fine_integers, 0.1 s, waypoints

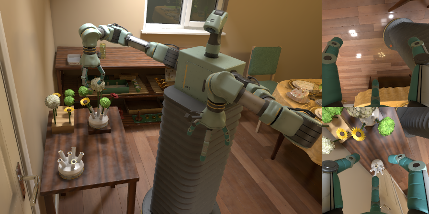R 444 -386 372, 2 2 -100, -2 100 2, 66, tips 0 -45 146, 34 19 146, -34 19 146. L 354 281 378, 0 0 -100, 0 -100 0, 142, tips 0 82 147, 71 -41 147, -71 -41 147. Base. Camera 1022 679 940, -62 -60 -50, -73 67 10
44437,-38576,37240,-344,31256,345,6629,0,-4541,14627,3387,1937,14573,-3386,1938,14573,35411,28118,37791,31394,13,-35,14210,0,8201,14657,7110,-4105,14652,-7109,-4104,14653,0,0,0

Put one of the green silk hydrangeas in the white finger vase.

44618,-46080,36503,-882,30843,712,7983,0,-4802,14636,4200,2386,14633,-4200,2386,14633,35413,28173,37781,31398,12,-18,14210,0,8202,14656,7110,-4105,14652,-7109,-4104,14653,-14,16,6
